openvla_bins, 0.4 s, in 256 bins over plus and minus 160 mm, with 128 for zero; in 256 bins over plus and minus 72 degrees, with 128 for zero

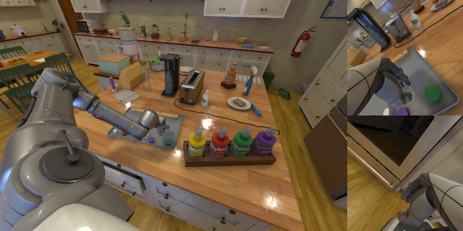R 220 1074 478, 0 76 65, -23 63 -74, 30, tips 15 28 134, 25 74 135, 6 74 135, -11 74 131. L -75 104 832, 0 76 65, -21 63 -75, 16, tips 16 -35 134, 25 -66 136, 6 -67 135, -11 -44 65. Base. Head 35 40. Camera 1601, 0 -76 -65

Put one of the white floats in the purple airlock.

128 128 128 128 128 128 73 128 128 128 128 128 128 128 128 128 128 128 128 159 73 74 128 137 135 1 128 128 128 128 128 128 128 128 128 128 127 126 128 128 128 128 128
